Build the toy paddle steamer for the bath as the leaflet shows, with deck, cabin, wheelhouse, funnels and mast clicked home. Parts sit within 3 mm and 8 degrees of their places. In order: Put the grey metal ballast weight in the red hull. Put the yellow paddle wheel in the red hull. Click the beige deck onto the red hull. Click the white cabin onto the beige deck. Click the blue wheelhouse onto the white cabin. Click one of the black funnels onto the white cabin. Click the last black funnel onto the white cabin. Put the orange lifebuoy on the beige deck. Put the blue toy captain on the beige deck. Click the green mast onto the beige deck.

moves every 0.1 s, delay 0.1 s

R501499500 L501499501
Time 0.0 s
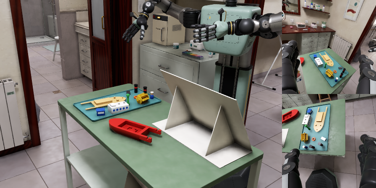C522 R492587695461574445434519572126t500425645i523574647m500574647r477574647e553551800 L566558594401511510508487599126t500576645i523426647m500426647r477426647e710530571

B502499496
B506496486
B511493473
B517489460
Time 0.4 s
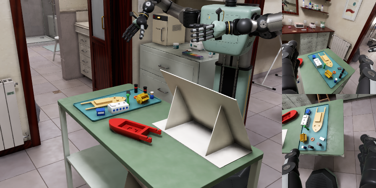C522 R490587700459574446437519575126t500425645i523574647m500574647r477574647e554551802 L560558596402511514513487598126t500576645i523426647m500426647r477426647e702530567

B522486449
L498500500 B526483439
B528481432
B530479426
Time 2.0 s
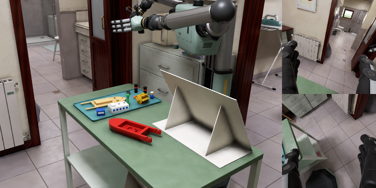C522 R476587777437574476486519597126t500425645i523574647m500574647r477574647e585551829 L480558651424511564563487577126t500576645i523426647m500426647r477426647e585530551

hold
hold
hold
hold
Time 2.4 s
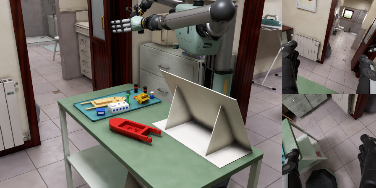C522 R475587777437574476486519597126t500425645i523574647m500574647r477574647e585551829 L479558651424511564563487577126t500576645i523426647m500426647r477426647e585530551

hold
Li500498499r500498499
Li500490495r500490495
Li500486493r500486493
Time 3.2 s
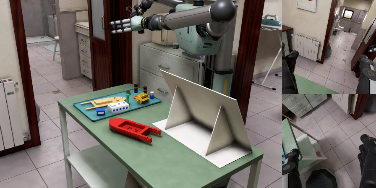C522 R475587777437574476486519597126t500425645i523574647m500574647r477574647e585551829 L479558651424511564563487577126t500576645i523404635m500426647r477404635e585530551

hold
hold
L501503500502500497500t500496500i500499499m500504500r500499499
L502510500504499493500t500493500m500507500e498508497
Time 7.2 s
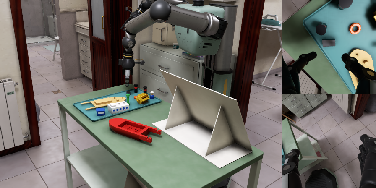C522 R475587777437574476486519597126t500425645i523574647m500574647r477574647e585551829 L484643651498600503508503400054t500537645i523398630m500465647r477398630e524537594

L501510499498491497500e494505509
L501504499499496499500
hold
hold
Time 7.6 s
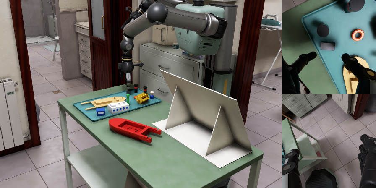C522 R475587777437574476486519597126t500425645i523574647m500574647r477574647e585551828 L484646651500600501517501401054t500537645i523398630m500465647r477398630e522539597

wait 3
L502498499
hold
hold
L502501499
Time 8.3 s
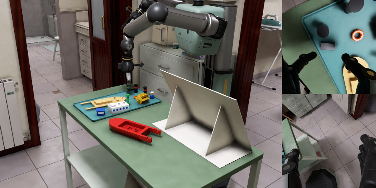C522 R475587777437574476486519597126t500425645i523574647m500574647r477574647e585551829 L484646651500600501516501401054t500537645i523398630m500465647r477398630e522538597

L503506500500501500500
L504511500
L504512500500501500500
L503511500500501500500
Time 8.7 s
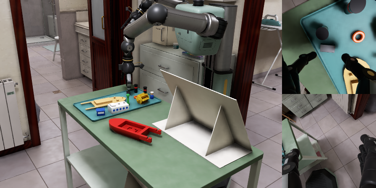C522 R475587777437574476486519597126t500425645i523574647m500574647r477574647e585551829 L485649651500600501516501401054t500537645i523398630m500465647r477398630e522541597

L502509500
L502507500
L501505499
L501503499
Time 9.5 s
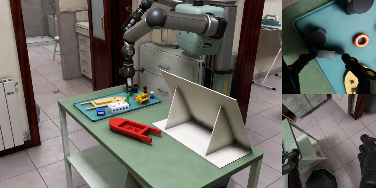C522 R475587777437574476486519597126t500425645i523574647m500574647r477574647e585551829 L485654650500600501515501401054t500537645i523398630m500465647r477398630e521544596

L503499491
L502499491
L502499491
L502499493
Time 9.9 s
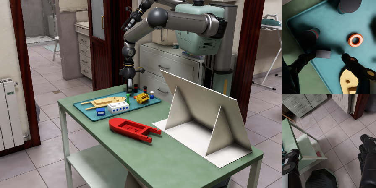C522 R475587777437574476486519597126t500425645i523574647m500574647r477574647e585551829 L486654646500600501515501401055t500537645i523398630m500464647r477398630e523543593

L502496497
L501492501
L500491506
L500491509
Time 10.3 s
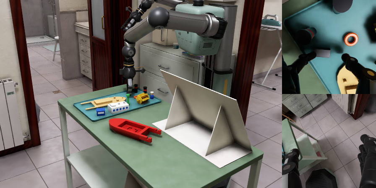C522 R475587777437574476486519597126t500425645i523574647m500574647r477574647e585551829 L486652646500600501515501401055t500537645i523398630m500465647r477398630e523542593

L500494507
Le499496504
hold
hold
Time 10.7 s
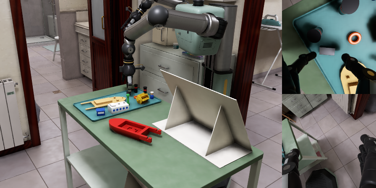C522 R475587777437574476486519597126t500425645i523574647m500574647r477574647e585551829 L486650648500600501515501401054t500537645i523398630m500465647r477398630e523541594

hold
L501502501500501500500
L500504502
L500504502
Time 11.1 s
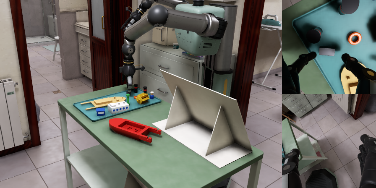C522 R475587777437574476486519597126t500425645i523574647m500574647r477574647e585551829 L486651648500600501514501401054t500537645i523398630m500465647r477398630e522541595

L500504502501501500500
L501505501
L501505499
L501505499
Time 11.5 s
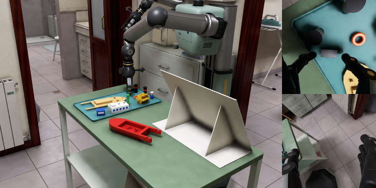C522 R475587777437574476486519597126t500425645i523574647m500574647r477574647e585551829 L485654649501600501513501401054t500537645i523398630m500465647r477398630e522543595

L501505499
L502505499
L502505500
L501504500
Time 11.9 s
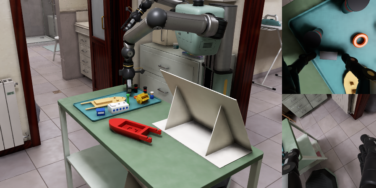C522 R475587777437574476486519597126t500425645i523574647m500574647r477574647e585551829 L485656649501600501513501401054t500537645i523398630m500465647r477398630e521545596

L501504499
L501505499
L501499500
hold
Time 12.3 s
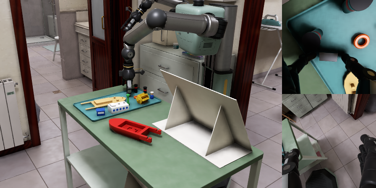C522 R475587777437574476486519597126t500425645i523574647m500574647r477574647e585551829 L485657649501600501513501401054t500537645i523398630m500465647r477398630e521545596

hold
hold
hold
hold
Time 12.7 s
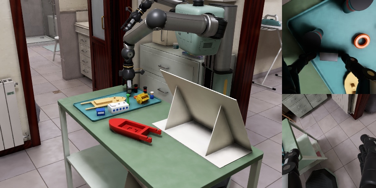C522 R475587777437574476486519597126t500425645i523574647m500574647r477574647e585551829 L485657649500600501513501401054t500537645i523398630m500465647r477398630e521545596

Lt500497500m500502500
Lt500494500m500506500
Lt500491500m500509500
Lt500495500m500504500
Lt500495499i500501500m500506499r500501500
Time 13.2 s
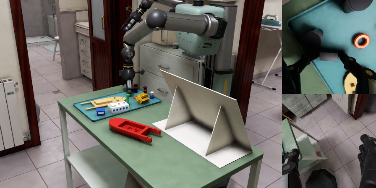C522 R475587777437574476486519597126t500425645i523574647m500574647r477574647e585551829 L485657649500600501513501401042t500531645i523398630m500472647r477398630e521545596

Lt500491498i500503503m500512497r500503502
Lt500488497i500506505m500517495r500506505
Li500507505r500506505
L501496498t500489498i500507505m500515496r500505504
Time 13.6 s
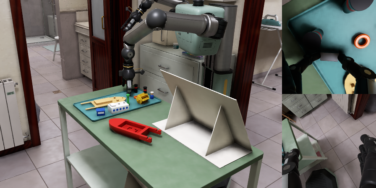C522 R475587777437574476486519597126t500425645i523574647m500574647r477574647e585551829 L485657649501600501513501401035t500528644i523404635m500475646r477406637e521545596

L501488497t500489497i500507505r500504503
L500478494500503500500i500507504
L500471486500509500500i500507504
L499467477500515500500
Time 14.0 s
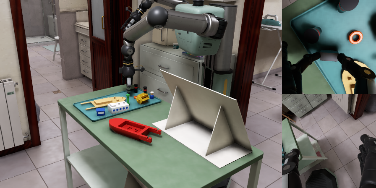C522 R475587777437574476486519597126t500425645i523574647m500574647r477574647e585551828 L485649646500600501507501400035t500527644i523413641m500475646r477410639e524540593

L498467466501520500500i500506503m500516495r500502501
L498470457502523500500i500506503e523475477
L499476451502525501500e526478476
L500480449502527501500i500505502r500502501
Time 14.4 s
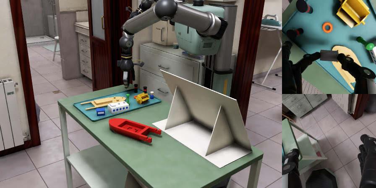C522 R475587777437574476486519597126t500425645i523574647m500574647r477574647e585551828 L484636629501600503474503403035t500527644i523419644m500475646r477412640e534529583

L501484448503529501500r500504502e526496472
L501487447503530502500e525503471
L502492448501531502500r500504502e522508474
L503494450500532502500r500504502e519510478
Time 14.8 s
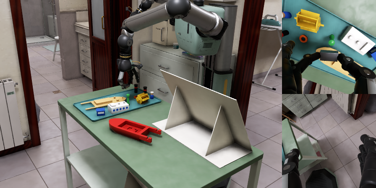C522 R475587777437574476486519597126t500425645i523574647m500574647r477574647e585551829 L484631604501600507431506428035t500527644i523423645m500475646r477416643e545529571

L504496454499531502500e516506484
L504497457499531502500r500504502e513502489
L504499459498532502500e511505490
L504500459498532502500
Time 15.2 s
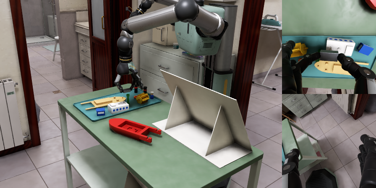C522 R475587777437574476486519597126t500425645i523574647m500574647r477574647e585551828 L485630588501600506408503462035t500527644i523423645m500475646r477420644e552532564

L505502459497532502500
L506502459497532501500e507505493
L507504458497531501500
L507506456497531501500e507510492
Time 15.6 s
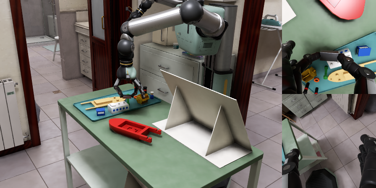C522 R475587777437574476486519597126t500425645i523574647m500574647r477574647e585551829 L487631570501600502400501508035t500527644i523423645m500475646r477420645e556533561

L508508453497531500500e507509493
L509511451498529500500e505513493
L510514450499525500500e505514493
L511517453499519500500e504518493
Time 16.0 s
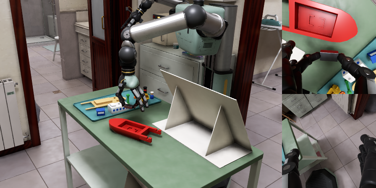C522 R475587777437574476486519597126t500425645i523574647m500574647r477574647e585551829 L490636549502600500412502548035t500527644i523423645m500475646r477420645e558539558

L510519459499510501500e502519494
L508521468e501521495
L505519480e499519497
L504516490e497515499
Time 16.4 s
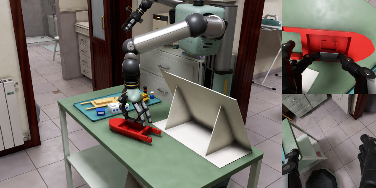C522 R475587777437574476486519597126t500425645i523574647m500574647r477574647e585551829 L493645535501600499417501556035t500527644i523423645m500475646r477420645e559547555

L502508497
hold
hold
L501499500
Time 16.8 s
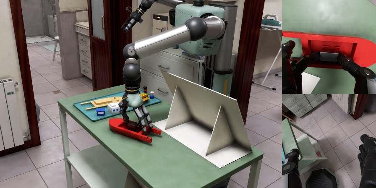C522 R475587777437574476486519597126t500425645i523574647m500574647r477574647e585551829 L493648534501600499417501556035t500527644i523423645m500475646r477420645e559549555

L500500501
L499501503499500500500
L498501504498501500500
L498502504
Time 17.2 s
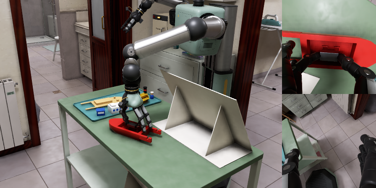C522 R475587777437574476486519597126t500425645i523574647m500574647r477574647e585551829 L492648535501600497417502556035t500527644i523423645m500475646r477420645e559549555

L500503502
L501504500
L501505500
L501505500
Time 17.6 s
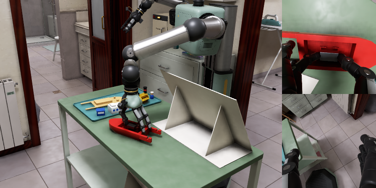C522 R475587777437574476486519597126t500425645i523574647m500574647r477574647e585551829 L492650535501600497417502556035t500527644i523423645m500475646r477420645e558550556

L501504500
L501504500
L501505501
L501505501
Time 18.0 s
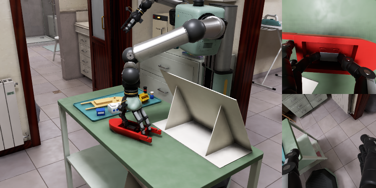C522 R475587777437574476486519597126t500425645i523574647m500574647r477574647e585551828 L492653535501600497417503556035t500527644i523422645m500475646r477420645e557551556

L501505500e500509499
L501499500e500500500
hold
hold
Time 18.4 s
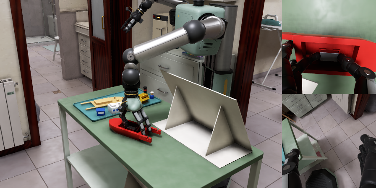C522 R475587777437574476486519597126t500425645i523574647m500574647r477574647e585551829 L492653535501600497417502556035t500527644i523422645m500475646r477420645e557551556

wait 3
L501499500t500491498m500514496r500501500
Lt500496499i500501500m500506499
Lt500501500i500499500m500499500r500499500
Li500499500r500499500
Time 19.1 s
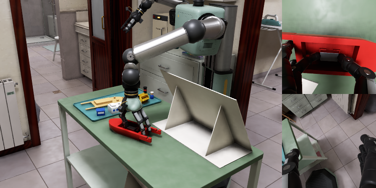C522 R475587777437574476486519597126t500425645i523574647m500574647r477574647e585551829 L492653535501600497417502556036t500528645i523422644m500474646r477421645e557551556

Lt500501500i500500501
L501499500t500501500i500501500m500500499
Lt500502500m500498500
L501497500t500507500i500495497m500494500r500495497
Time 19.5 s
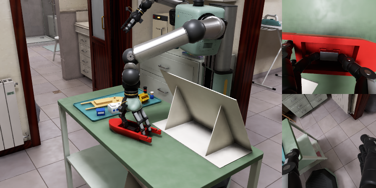C522 R475587777437574476486519597126t500425645i523574647m500574647r477574647e585551829 L492653535501600497417502556039t500529645i523422645m500472646r477420645e557551556

L500490501t500512500i500487493m500490501r500488493
L500482502t500512500i500486492m500490500r500483489
L497477508t500508500i500484490m500493500r500484489
L494476517500501500500i500487491m500496500r500489491
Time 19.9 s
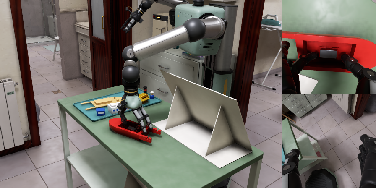C522 R475587777437574476486519597126t500425645i523574647m500574647r477574647e585551829 L492648536501600497417502556058t500539645i523410638m500463646r477407637e558548556

L490477528i500491493r500493494
L488478538i500495496
L490482544501501499500
L492484548501502499500i500497497
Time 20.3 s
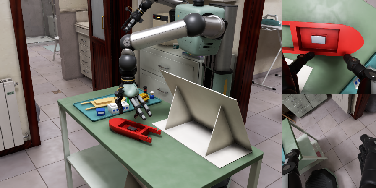C522 R475587777437574476486519597126t500425645i523574647m500574647r477574647e585551829 L487639549501600497418502557062t500541645i523400631m500461646r477399630e556544558

L496487550501502499500i500498498r500499499
L499489551e491490508
L503491551501502499500i500497497e492486509
L507493551501502499500i500497497e494486508
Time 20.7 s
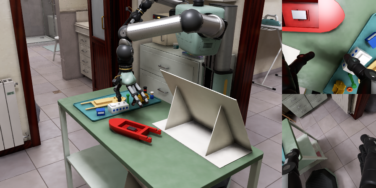C522 R475587777437574476486519597126t500425645i523574647m500574647r477574647e585551829 L485634570502600497419503559063t500541645i523400631m500461646r477398629e553539561

L511495551501503500500e495491506
L514497549501504501500
L517498548501504501500
L520500548501504501500
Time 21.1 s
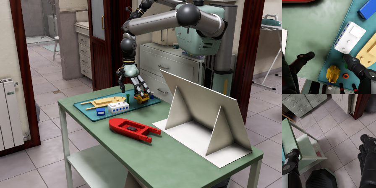C522 R475587777437574476486519597126t500425645i523574647m500574647r477574647e585551829 L490632592501600498423502563063t500541645i523399631m500461646r477398629e552536562

L522503546501504501500
L524506544501504501500
L523509537501503500500
L521512530501502500500e491503506
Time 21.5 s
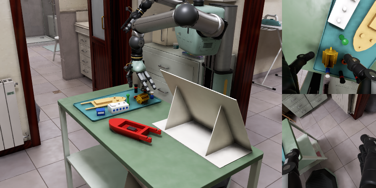C522 R475587777437574476486519597126t500425645i523574647m500574647r477574647e585551829 L500634612500600498426501568063t500541645i523399631m500461646r477398629e549537564

L515514520
L510514511501501500500
L506509504
hold
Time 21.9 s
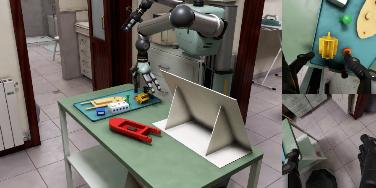C522 R475587777437574476486519597126t500425645i523574647m500574647r477574647e585551829 L505640619500600499427500569063t500541645i523400631m500461646r477398629e546539566

hold
hold
L500504499t500498500i500498498m500502500
L500510498t500495500m500505500
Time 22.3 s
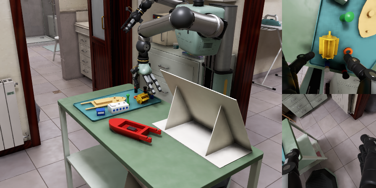C522 R475587777437574476486519597126t500425645i523574647m500574647r477574647e585551829 L505640619500600499427500569063t500541645i523400631m500461646r477398629e546540566

L501515498t500491500m500509500
L500515499t500489500m500511500
L501512499t500488500m500512500
L502509499500500500500t500488500m500512500
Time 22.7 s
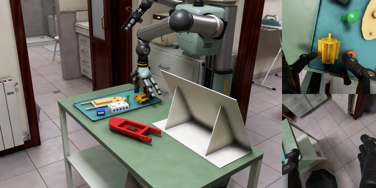C522 R475587777437574476486519597126t500425645i523574647m500574647r477574647e585551829 L505646619500600499428500569045t500533645i523400632m500470647r477398629e545544566

Lt500488500m500512500
L501501500t500488500m500510500
Lt500495500m500505500
Lt500496499m500509497r500501501
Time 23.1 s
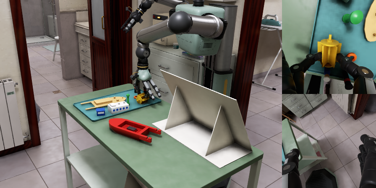C522 R475587777437574476486519597126t500425645i523574647m500574647r477574647e585551829 L505648619500600499428500569024t500522645i523400632m500480647r477398629e544544566

Lt500487494i500501500m500525488r500503503
Lt500477489i500503503m500537479r500506505
Lt500475488i500506504m500538478r500506505
Lt500474488i500505504m500535480r500506505
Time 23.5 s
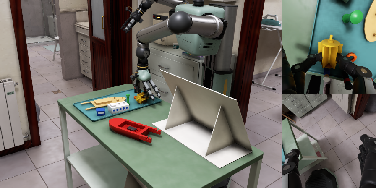C522 R475587777437574476486519597126t500425645i523574647m500574647r477574647e585551829 L505648619500600499428500569016t500519644i523404635m500486644r477401632e544544566

Li500506504r500506505
Li500507504r500507505
L501497499i500505503r500507504
L500489499t500477489i500506503m500536479r500507504
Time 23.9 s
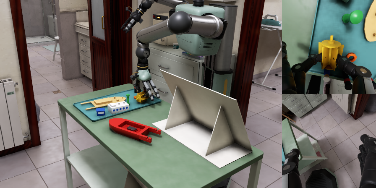C522 R475587777437574476486519597126t500425645i523574647m500574647r477574647e585551829 L505648619500600499428500569014t500517643i523412640m500486645r477408638e545544566

L498480499i500507504r500507504
L494470497r500507504
L488463494i500506503m500535480r500507504e505476503
L482459488e506466507
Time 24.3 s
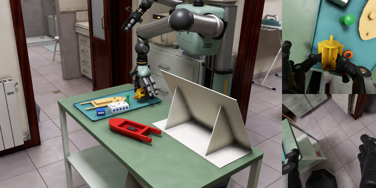C522 R475587777437574476486519597126t500425645i523574647m500574647r477574647e585551829 L503638618500600499427500569014t500517643i523418644m500486645r477417643e547537566

L477459481501500499500t500478489r500504502e507469507
L477463473501501499500e509479503
L478467465501503499500e508486501
L483474458502504498500e509485501
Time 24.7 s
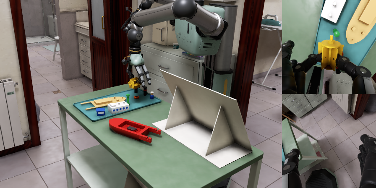C522 R475587777437574476486519597126t500425645i523574647m500574647r477574647e585551829 L493622609501600500428500570014t500517643i523421645m500486645r477421645e551527567

L489481452502505498500e511484501
L495488448502505498500e511490498
L500493447502505498500
L505499446502504499500
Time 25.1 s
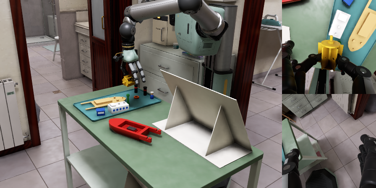C522 R475587777437574476486519597126t500425645i523574647m500574647r477574647e585551829 L488615588505600504433500575014t500517643i523421645m500486645r477421645e555523566

L510504447501502499500
L514507449500499499500
L516509450499497500500
L518512451498494501500
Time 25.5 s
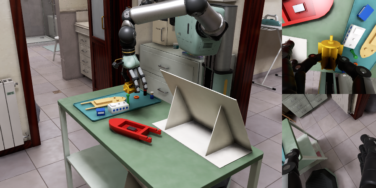C522 R475587777437574476486519597126t500425645i523574647m500574647r477574647e585551829 L492617566506600506434500575014t500517643i523421645m500486645r477421645e561526561

L519514453497491502500
L521516454497490502500
L522517455497490502500
L524519456497491502500
